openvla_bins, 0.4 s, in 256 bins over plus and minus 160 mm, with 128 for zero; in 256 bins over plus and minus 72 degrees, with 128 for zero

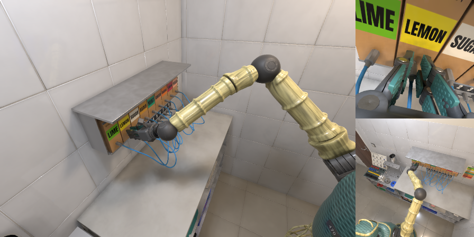R -229 71 846, -80 8 59, 47 -52 71, 16. Base. Camera 919, -2 -82 -57

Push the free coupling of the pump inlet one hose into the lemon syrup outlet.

123 127 130 128 128 129 19 128 128 128
